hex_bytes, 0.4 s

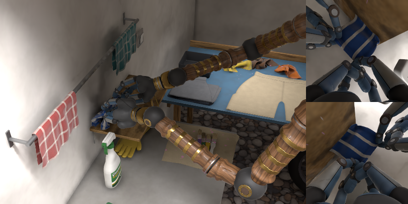R -170 987 1385, -94 34 -5, -35 -93 12, 0, tips 0 -3 173, -25 0 111, 4 17 179, 18 0 144. L -206 979 1285, -71 35 62, 35 93 -12, 0, tips 0 2 173, -27 0 110, -5 -15 183, 12 0 139. Base. Camera 2206, -1 59 81, 100 1 0

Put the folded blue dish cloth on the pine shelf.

8306CE7598E0815854FFF80080080080080080080080080080080080085194974971F7FA7B2FFF800800800800800800800800800800800800800800800
